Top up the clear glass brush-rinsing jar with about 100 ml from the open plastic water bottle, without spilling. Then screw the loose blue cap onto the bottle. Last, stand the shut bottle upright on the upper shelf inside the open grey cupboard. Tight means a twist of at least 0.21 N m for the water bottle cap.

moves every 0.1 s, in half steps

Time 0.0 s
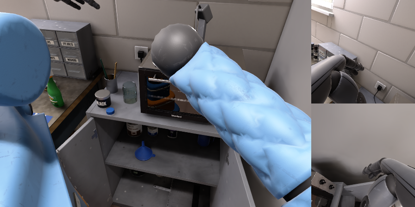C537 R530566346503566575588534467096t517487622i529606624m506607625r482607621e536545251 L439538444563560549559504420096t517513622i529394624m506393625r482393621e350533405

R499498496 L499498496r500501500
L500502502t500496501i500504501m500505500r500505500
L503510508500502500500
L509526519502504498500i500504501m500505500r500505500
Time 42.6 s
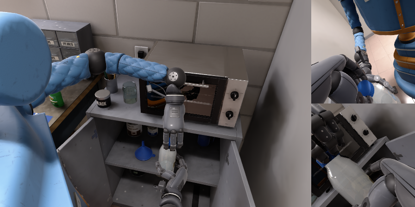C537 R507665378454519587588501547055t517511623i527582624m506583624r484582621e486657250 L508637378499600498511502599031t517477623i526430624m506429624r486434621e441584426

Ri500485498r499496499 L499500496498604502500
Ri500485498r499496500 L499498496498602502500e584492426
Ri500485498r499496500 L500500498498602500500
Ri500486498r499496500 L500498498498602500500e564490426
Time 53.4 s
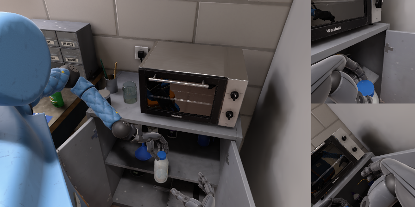C537 R523656347454519587588501547090t517494624i528600625m506600625r483600621e504642220 L502685403541585468436502423032t517477623i526428625m506429624r486434621e408604434

L490576532500464498500e510558478
L490574534502464498500e514554475
L492570536502464498500
L496566537500464498500
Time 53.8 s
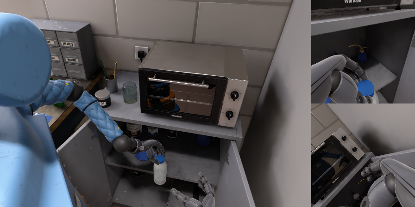C537 R523656347454519587588501547090t517494624i528600625m506600625r483600621e504642220 L500702411550584481460503408032t517477623i526428625m506429624r486434621e410617428

L497564539500464500500
L500558543502464500500e507560458
L502556544502466498500e501566451
L500552543502468498500e505560450
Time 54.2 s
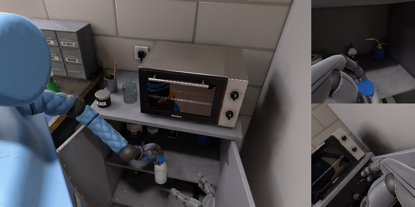C537 R523657347454519587588501547090t517494624i528600625m506600625r483600621e504642220 L501716422554584495486503401032t517477623i526428625m506429624r486434621e412630419

L503544538502470498500e509552450
L501534528500476500500e511540457
L499522518500484500500
L500508510502492500500
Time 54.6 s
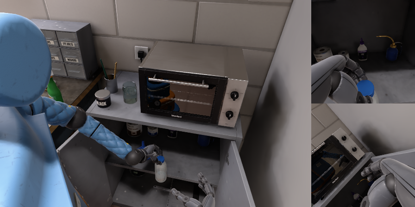C537 R523657347454519587588501547090t517494624i528600625m506600625r483600621e504642220 L501723428555584503502503400032t517477623i526428625m506429624r486434621e414638411

hold
hold
hold
hold
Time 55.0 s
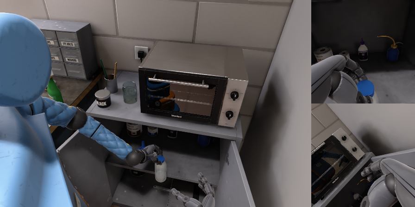C537 R523657347454519587588501547090t517494624i528600625m506600625r483600621e504642220 L501723428555584504502504400032t517477623i526428625m506429624r486434621e415639410

hold
L500496500
hold
hold
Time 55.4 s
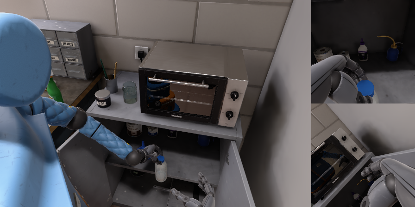C537 R523657347454519587588501547090t517494624i528600625m506600625r483600621e504642220 L502723428555584504502504400032t517477623i526428625m506429624r486434621e415639410

hold
L498496500
hold
hold
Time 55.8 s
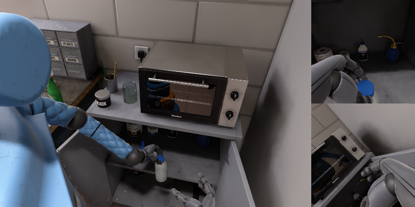C537 R523657347454519587588501547090t517494624i528600625m506600625r483600621e504642220 L502723428555584504502504400032t517477623i526428625m506429624r486434621e415639410

hold
hold
L499498508500498500500
L501500518
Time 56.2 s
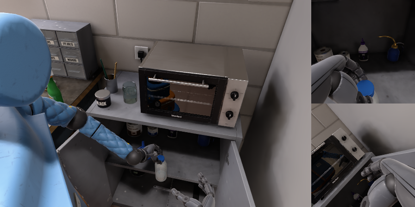C537 R523657347454519587588501547090t517494624i528600625m506600625r483600621e504642220 L502724430554584504503503400032t517477623i526428625m506429624r486434621e415639410

L504500534500496500500
L505502548500494500500
L507504560498494502500
L508504566498492502500
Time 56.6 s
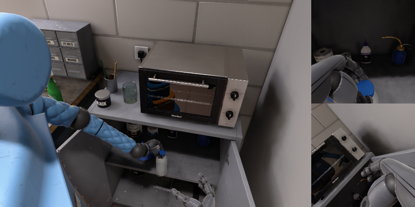C537 R523657347454519587588501547090t517494624i528600625m506600625r483600621e504642220 L503725441553584506507503400032t517477623i526428625m506429624r486434621e418638410

L508506566500492502500
L506508556500494502500
L503508542
L503510528
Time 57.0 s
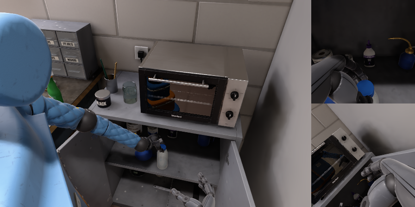C537 R523657347454519587588501547090t517494624i528600625m506600625r483600621e504642220 L505728453552585508511502401032t517477623i526428625m506429624r486434621e426638406

L501508516
L499506506
L498504500
hold
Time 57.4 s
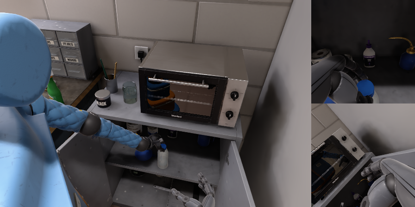C537 R523656347454519587588501547090t517494624i528600625m506600625r483600621e504642220 L505730455552585508511503401032t517477623i526428625m506429624r486434621e431638402

L497500496500498500500
hold
L496500499
hold
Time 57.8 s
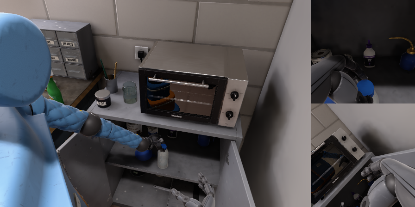C537 R523657347454519587588501547090t517494624i528600625m506600625r483600621e504642220 L506730455553585508511503401032t517477623i526428625m506429624r486434621e431639401

hold
L495502497
L495504497t502480495i499513497m500507498
Lt500493499i500505499m500502499
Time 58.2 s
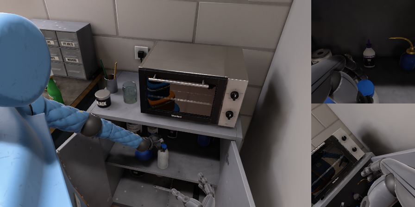C537 R523657347454519587588501547090t517494624i528600625m506600625r483600621e504642220 L506730455553585508511503401032t517477624i526428625m506429624r486434621e432639401

Lt500501500i500499500m500499500
Lt500501500m500498500r500498500
L493504497t500501500i500498500m500498500r500497500
Lt499501500i500498500m500497500r500496500
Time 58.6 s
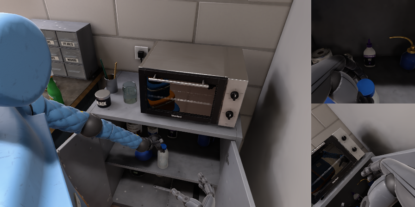C537 R523657347454519587588501547090t517494624i528600625m506600625r483600621e504642220 L505731455552585508511503401037t518480624i526426625m506427624r486432621e432639400

Lt499506500i501494500m500494501r499493500
Lt499512500i501489500m500489501r499485500
Li501491500
Lt500506500i500496500r499490499
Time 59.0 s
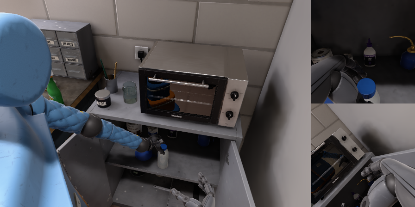C537 R523657347454519587588501547090t517494624i528600625m506600625r483600621e504642220 L505731455552585508511503401057t517490624i527416625m506417625r484418622e432639400

hold
hold
L498494498t500502500i500498500m500498500r500498500
L494490499t500504500i500496500m500496500r500496500
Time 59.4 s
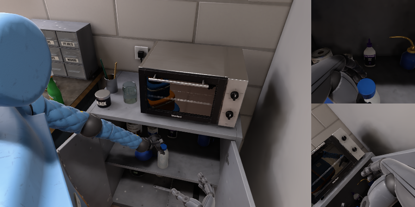C537 R523657347454519587588501547090t517494624i528600625m506600625r483600621e504642220 L505731455552585508511503401060t517492624i527415625m506415625r484415621e432639400

L487486498
L479480498
L474472492e450484548
L471468483
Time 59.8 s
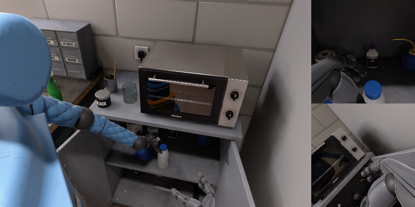C537 R523657347454519587588501547090t517494624i528600625m506600625r483600621e504642220 L500726453552585509512503401066t517494624i527412625m506412625r484412621e423637409

L470468469t500503500i500497500m500497500r500497500
L475472450t500509500i501491500m500491500r499492500
L480478434t500511500i501489500m500489500r499490500
L484484424
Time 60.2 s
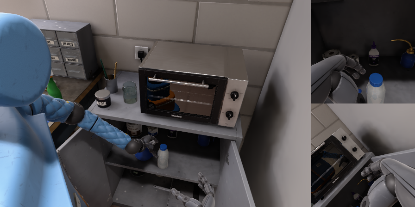C537 R523657347454519587588501547090t517494624i528600625m506600625r483600621e504642220 L495721442552585509512503401085t516504624i528402625m506403625r483403621e412635414

L487486417e485506497
L488486413e491508494
L489488415e492512489
L488490423e491516483
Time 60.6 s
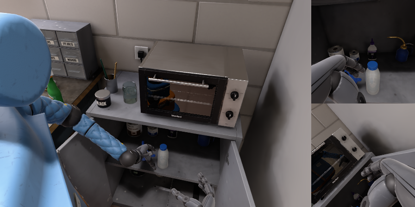C537 R523657347454519587588501547090t517494624i528600625m506600625r483600621e504642220 L493719423552585508512503401089t516506624i528401625m506401625r483401621e408638413

L491490437e486522478
L492492455e489518482
L495494472
L500496486
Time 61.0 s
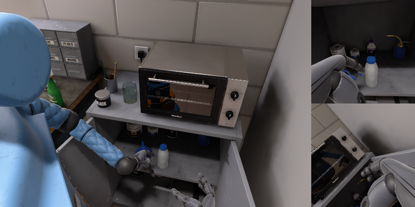C537 R523656347454519587588501547090t517494624i528600625m506600625r483600621e504642220 L491717414552585508512503401089t516506624i528401625m506401625r483401621e406641410

hold
hold
hold
hold
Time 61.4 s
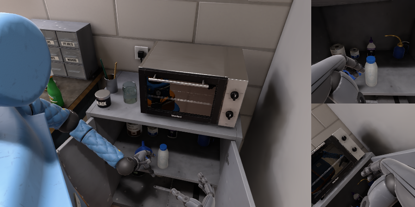C537 R523657347454519587588501547090t517494624i528600625m506600625r483600621e504642220 L491717414552585508511503401089t516506624i528401625m506401625r483401621e406641409

hold
L498498500
hold
hold
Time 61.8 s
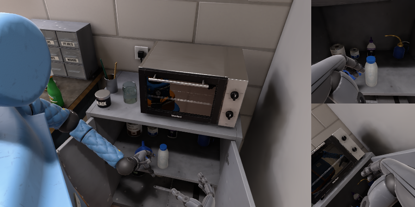C537 R523657347454519587588501547090t517494624i528600625m506600625r483600621e504642220 L491718414552585508511503401089t516506624i528401625m506401625r483401621e406641409

hold
hold
hold
hold
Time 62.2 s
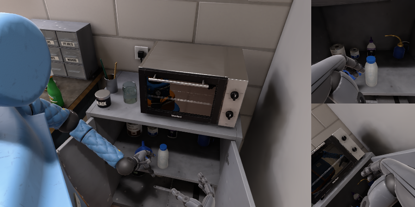C537 R523657347454519587588501547090t517494624i528600625m506600625r483600621e504642220 L491718414552585508511503401089t516506624i528401625m506401625r483401621e406641409

hold
hold
hold
hold
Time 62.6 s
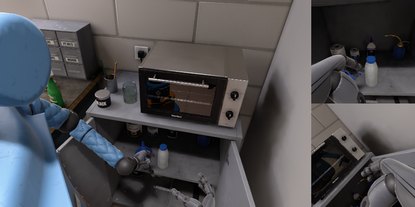C537 R523657347454519587588501547090t517494624i528600625m506600625r483600621e504642220 L491718414552585508511503401089t516506624i528401625m506401625r483401621e406641409

hold
hold
hold
hold
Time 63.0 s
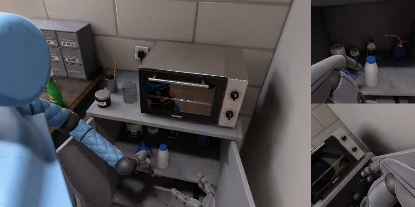C537 R523657347454519587588501547090t517494624i528600625m506600625r483600621e504642220 L491718414552585508511503401089t516506624i528401625m506401625r483401621e406641409

done
